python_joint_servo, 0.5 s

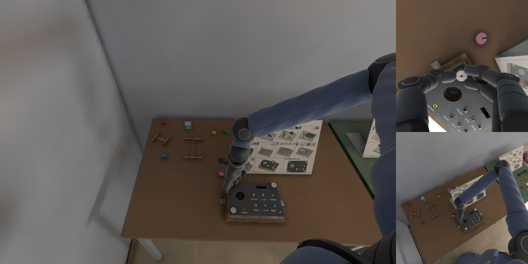R joints 83 49 -124 119 -56 -22 -155, 531 -282 61, 0 0 -100, 64 -77 0, 14, tips 0 -23 159, 15 13 161, -15 15 161. Torso joints 909. Base. Camera 134 -26 924, 66 -15 -74, -23 -97 0
arm.servo_j([1.450, 0.854, -2.163, 2.082, -0.985, -0.391, -2.705])
arm.gripper.move(0.014)
arm.move_thumb(0.000, -0.023, 0.159)
arm.move_index(0.015, 0.013, 0.161)
arm.move_middle(-0.015, 0.015, 0.161)
torso.move(0.909)
base.move(0.000, 0.000, 0.000)

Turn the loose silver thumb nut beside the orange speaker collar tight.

arm.servo_j([1.384, 0.880, -2.070, 2.082, -1.041, -0.410, -1.770])
arm.gripper.move(0.000)
arm.move_thumb(0.000, -0.003, 0.148)
arm.move_index(0.015, -0.001, 0.152)
arm.move_middle(-0.015, -0.002, 0.152)
